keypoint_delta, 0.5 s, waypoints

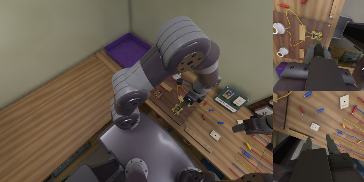R 517 577 94, 1 100 0, 99 -1 -17, 52. L 277 577 247, 1 100 0, -71 0 -71, 30. Base. Camera 749, 0 88 48, 100 0 0

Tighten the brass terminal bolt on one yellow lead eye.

R500500500 L498477501515500501485500501 B500500500
